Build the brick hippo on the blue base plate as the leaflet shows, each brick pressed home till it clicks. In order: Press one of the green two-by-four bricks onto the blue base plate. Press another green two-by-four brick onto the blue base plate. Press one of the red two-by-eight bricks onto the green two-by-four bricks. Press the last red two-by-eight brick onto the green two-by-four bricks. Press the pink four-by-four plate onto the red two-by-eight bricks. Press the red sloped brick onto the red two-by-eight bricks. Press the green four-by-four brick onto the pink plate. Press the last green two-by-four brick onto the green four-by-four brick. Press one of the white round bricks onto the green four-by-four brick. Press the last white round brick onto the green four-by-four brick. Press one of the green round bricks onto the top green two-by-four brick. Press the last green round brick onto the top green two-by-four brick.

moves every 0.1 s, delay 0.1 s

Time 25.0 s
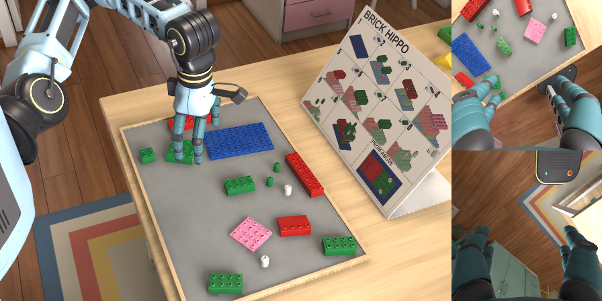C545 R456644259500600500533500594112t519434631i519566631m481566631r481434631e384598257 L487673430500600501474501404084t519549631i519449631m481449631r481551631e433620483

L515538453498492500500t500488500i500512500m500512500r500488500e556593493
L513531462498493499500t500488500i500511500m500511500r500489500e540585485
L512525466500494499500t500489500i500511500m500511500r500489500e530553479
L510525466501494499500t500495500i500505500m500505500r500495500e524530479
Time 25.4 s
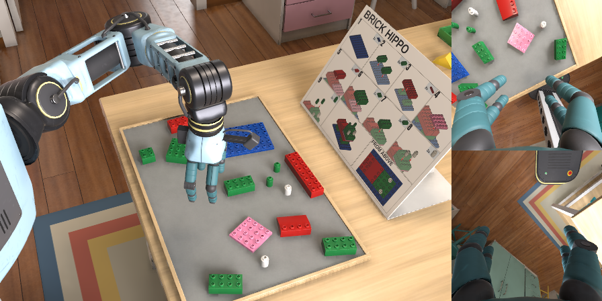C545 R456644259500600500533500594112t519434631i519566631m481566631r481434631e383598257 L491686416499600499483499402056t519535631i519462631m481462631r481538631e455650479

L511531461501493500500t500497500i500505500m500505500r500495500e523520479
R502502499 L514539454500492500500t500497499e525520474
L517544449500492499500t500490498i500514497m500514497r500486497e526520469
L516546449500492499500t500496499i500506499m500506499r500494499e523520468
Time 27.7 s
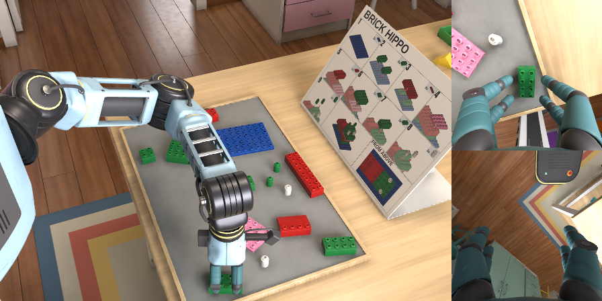C545 R456644259500600500533500594112t519434631i519566631m481566631r481434631e383598257 L499717387500600500498500400042t519530631i519471631m481471631r481530631e472672456

L501515500
hold
L501505500
hold
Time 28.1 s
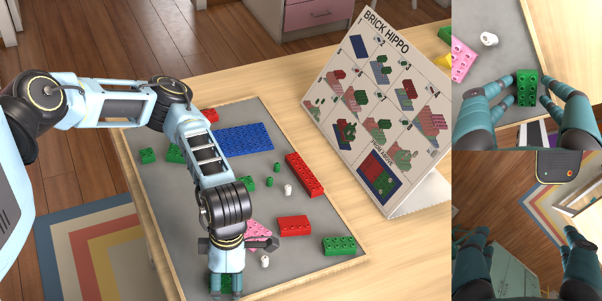C545 R456644259500600500533500594112t519434631i519566631m481566631r481434631e383598257 L499722387500600500498500400042t519530631i519471631m481471631r481530631e471674457

hold
hold
Lt500488500i500512500m500512500r500488500
L502503500
Lt500489500i500512500m500512500r500488500
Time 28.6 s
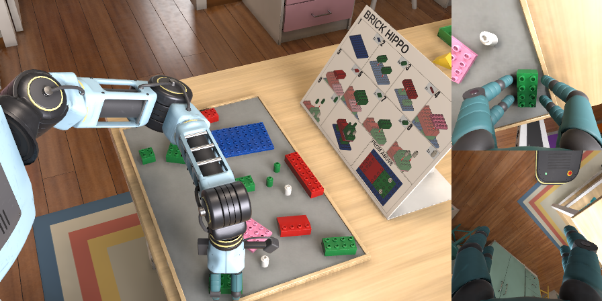C545 R456644259500600500533500594112t519434631i519566631m481566631r481434631e383598257 L499722387501600500498500400039t519527632i519472631m481472631r481528631e471674457

L501500501t500492497i500513496m500512496r500488496
L501485506500498500500t500480491i500530486m500529486r500471486
L502469516500495501500t500471484i500542473m500542474r500458474
L502468535500486501500i500542473m500541474r500459474
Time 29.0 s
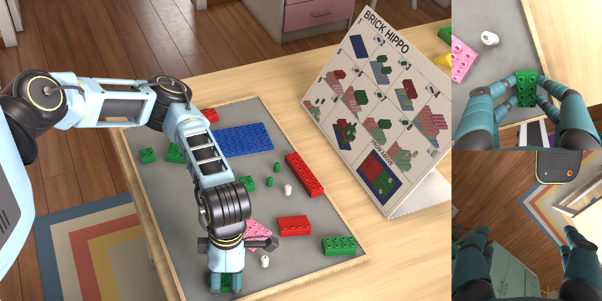C545 R456644259500600500533500594112t519434631i519566631m481566631r481434631e383598257 L499721388501600500499500400025t519521631i519478631m481479631r481521631e471673457

L501479555500477501500t500471484i500543471m500542472r500458473
L500492568501468500500m500543471r500458472
L500499573501463500500
L500502573501459501500
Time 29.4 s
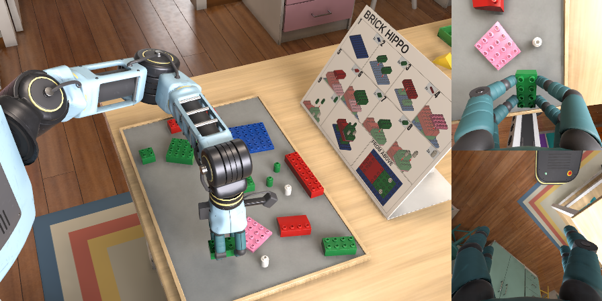C545 R456644259500600500533500594112t519434631i519566631m481566631r481434631e383598257 L499712404501600499522499403024t519520630i519479631m481479631r481520631e464663470

L501502572501456501500
L501502572501454501500
L502502573501453501500
L501502573501453500500e459443507
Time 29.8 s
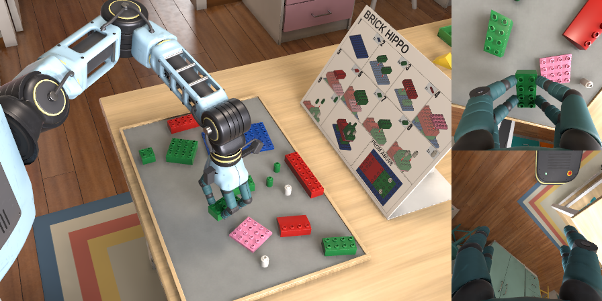C545 R456644259500600500533500594112t519434631i519566631m481566631r481434631e383598257 L499713430500600500568500427024t519519630i519479631m481479631r481520631e450642482

L502502574501454500500
L501503573501456500500
L501503573501458501500
L501504573501461500500
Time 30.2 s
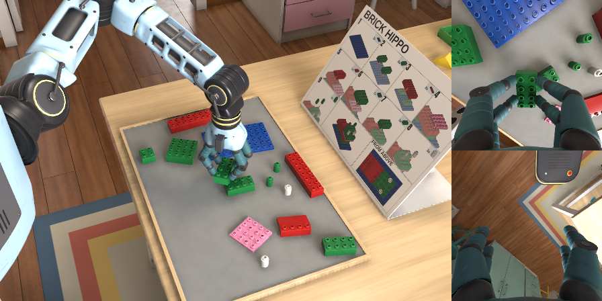C545 R456644259500600500533500594112t519434631i519566631m481566631r481434631e383598257 L499713456499600499597501475024t519519630i519479631m481479631r481520631e439628484

L501505571501466500500
L501510559501475500500
L500514544501484500500
L501513525501492500500
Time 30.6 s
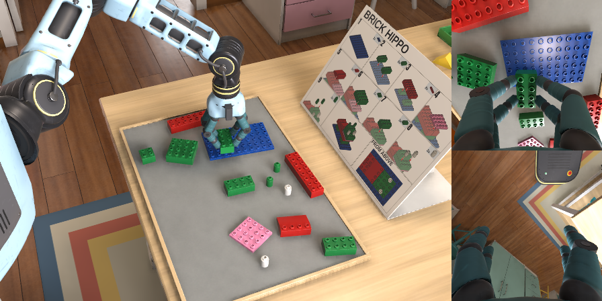C545 R456644259500600500533500594112t519434631i519566631m481566631r481434631e383598257 L499715480499600499598501517024t519519630i519479631m481479631r481520631e436624484

hold
hold
Lt500472486i500544470
hold
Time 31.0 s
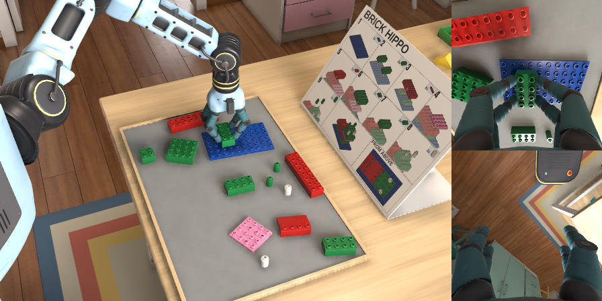C545 R456644259500600500533500594112t519434631i519566631m481566631r481434631e384598257 L499718487499600499597501525024t519519630i519479631m481479631r481520631e437625484

hold
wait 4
L501503498500501500500
L500505497499502500500
L500506497
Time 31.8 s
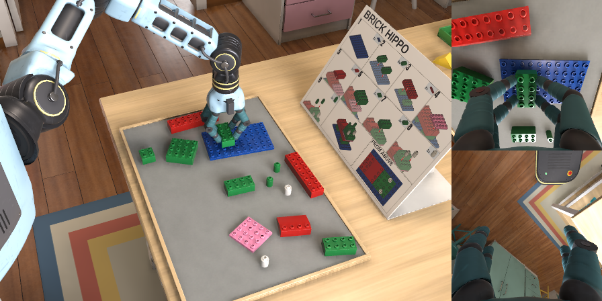C545 R456644259500600500533500594112t519434631i519566631m481566631r481434631e384598257 L499718487499600499597501524024t519520630i519479631m481479631r481520631e437625484

L501506498
L502506499
L501506499
hold
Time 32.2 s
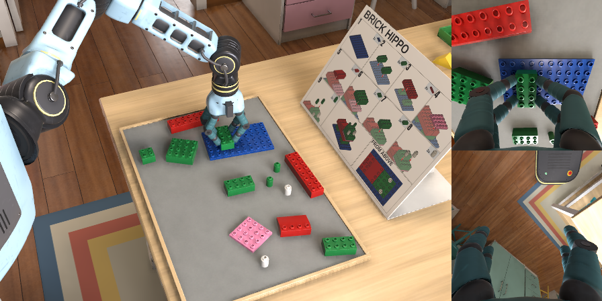C545 R456644259500600500533500594112t519434631i519566631m481566631r481434631e384598257 L499720486499600498597501523024t519520630i519479631m481479631r481520631e437626484

hold
hold
L501507500
L501511500
L501514500
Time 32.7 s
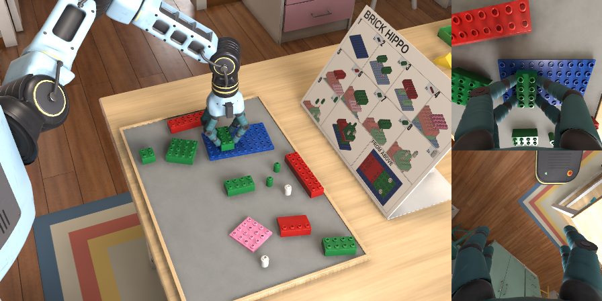C545 R456644259500600500533500594112t519434631i519566631m481566631r481434631e384598257 L499721486499600498597501523024t519520630i519479631m481479631r481520631e437626484

L501517500500500501500
hold
L501513500t500471485i500543472m500542472
L501508500
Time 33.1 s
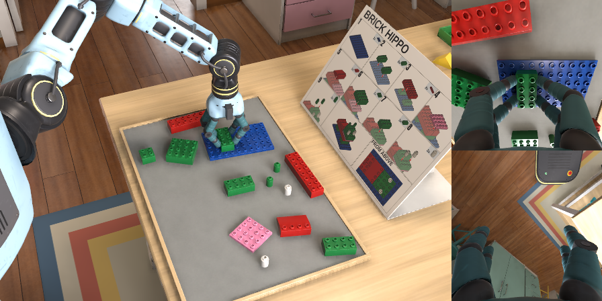C545 R456644259501600500533500594112t519434631i519566631m481566631r481434631e384598257 L499722486499600499597501523024t519520630i519480631m481480631r481520631e438627484

L501503500
L501502500
hold
hold
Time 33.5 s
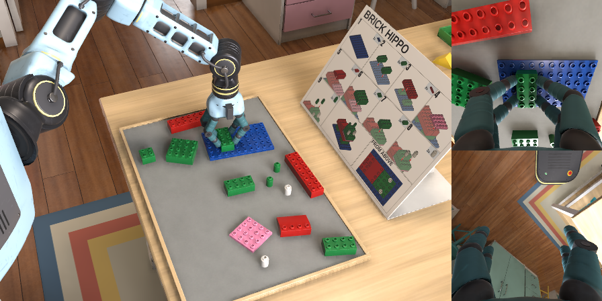C545 R456644259500600500533500594112t519434631i519566631m481566631r481434631e384598257 L499721486499600498597502523024t519520630i519479631m481480631r481520631e438627484

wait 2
L501502499t500484494i500524490m500524490r500476490
L501501499t500501500i500501500m500501500r500501500
Lt500502500i500498500m500498500r500502500
L502498499t500504500i500496500m500496500r500504500
L505484495500499500500t500506500i500493500m500493500r500506500
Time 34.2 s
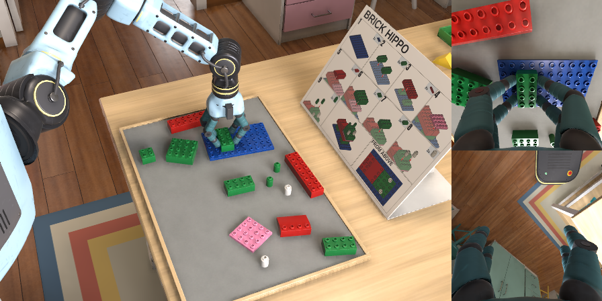C545 R456644259500600500533500594112t519434631i519566631m481566631r481434631e384598257 L499721486499600498597502523029t519523630i519477631m481477631r481523631e437626484

L511470488500496500500t500507501i500493500m500493500r500506500
L522469472500490500500t500504501i500496500m500496500r500504500e496494499
L533478456500483500500e509508500
L542490446500476500500
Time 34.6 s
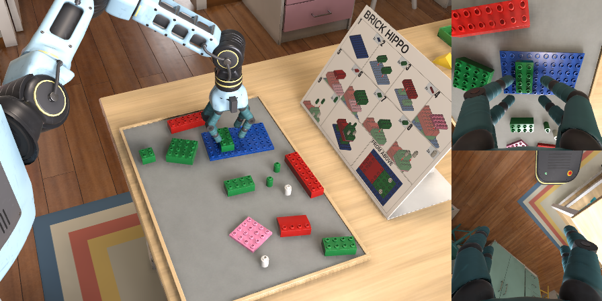C545 R456644259500600500533500594112t519434631i519566631m481566631r481434631e384598257 L502713482499600498596501528041t519529631i519471631m481471631r481528631e437625484

L545497443501471500500
L546501442500468500500
L546501442500466500500
L546501442500465499500
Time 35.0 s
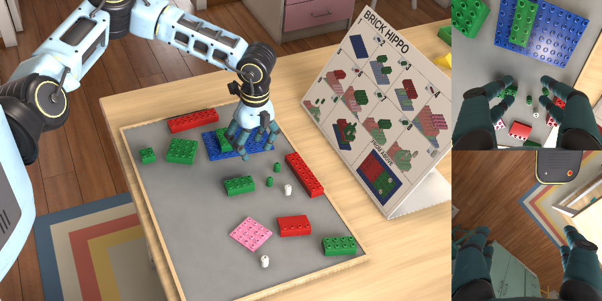C545 R456644259500600500533500594112t519434631i519566631m481566631r481434631e384598257 L516710463499600499582501557041t519529631i519471631m481471631r481529631e447638483

L546501442501464499500e540552471
L546501441501464499500e541539464
L546501441501464500500e542529457
L546501441501466499500
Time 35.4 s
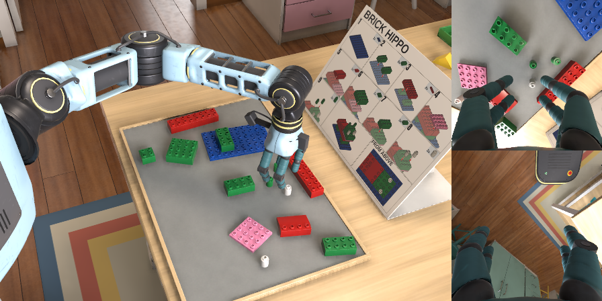C545 R456644259500600500533500594112t519434631i519566631m481566631r481434631e383598257 L531710443499600499551501586041t519529631i519471631m481471631r481529631e463660472

L546502441501467499500
L546502442501470499500
L545504444501473499500
L539509453501480499500
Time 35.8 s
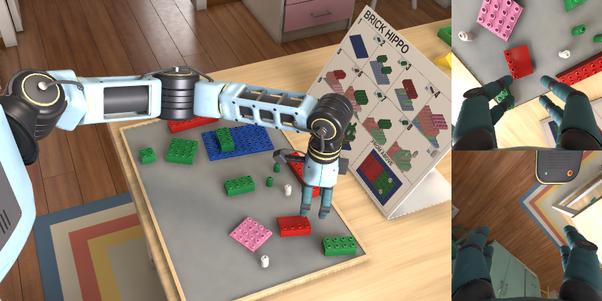C545 R456644259500600500533500594112t519434631i519566631m481566631r481434631e383598257 L546710423499600499512501599041t519529631i519471631m481471631r481529631e479666451

L531514464501487498500
L520512479
hold
L506504498
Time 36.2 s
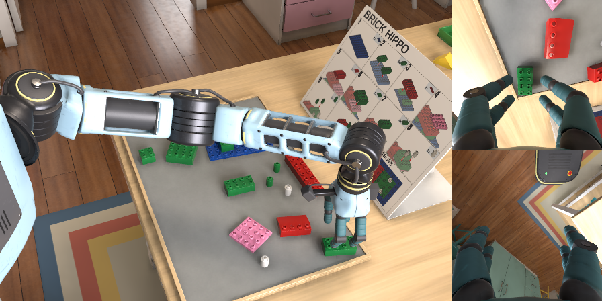C545 R456644259500600500533500594112t519434631i519566631m481566631r481434631e383598257 L556713409499600500493500600041t519529631i519471631m481471631r481529631e486663433

hold
hold
L504510500
L504517500
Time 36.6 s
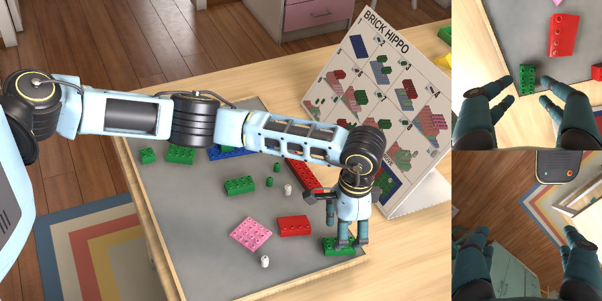C545 R456644259500600500533500594112t519434631i519566631m481566631r481434631e383598257 L556713408500600500493500600041t519529631i519471631m481471631r481529631e486663432

L504523500
L504523500
L503520500
L504515500
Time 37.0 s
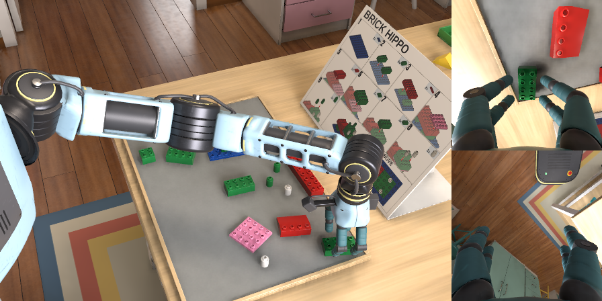C545 R456644259500600500533500594112t519434631i519566631m481566631r481434631e383598257 L557719408500600500493500600041t519529631i519471631m481471631r481529631e486665431

L504510500
hold
hold
hold
